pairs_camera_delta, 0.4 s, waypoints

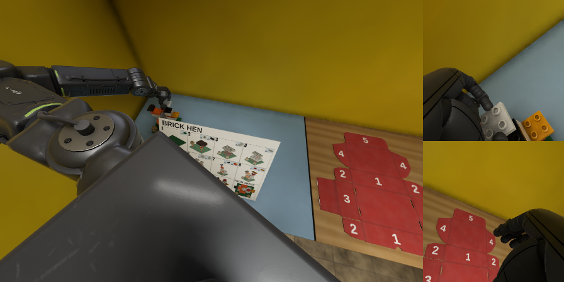R 519 82 216, 0 48 88, 65 -67 37, 81, tips 13 -10 103, 18 89 104, 3 90 105, -11 90 102, -24 88 86. L -206 -173 686, 6 57 82, -20 81 -55, 17, tips 14 -19 91, 14 -59 91, 5 -38 54, -9 -35 48, -18 -35 44. Base. Head 40 61. Camera 1519, 0 -48 -88

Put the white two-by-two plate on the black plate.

R: position x=+1 y=-1 z=+1 | L: position x=-7 y=+15 z=+26 rotation rx=-1.9 ry=-0.5 rz=+0.4 grip=-15 thumb thumb_x=+0 thumb_y=-3 thumb_z=-1 index index_x=+1 index_y=+5 index_z=-1 middle middle_x=+0 middle_y=+0 middle_z=+0 ring ring_x=+0 ring_y=+0 ring_z=+0 little little_x=+0 little_y=+0 little_z=+0 | base forward=+0 left=+0 turn_left=+0.0 | head pan=-0.1 tilt=+0.0
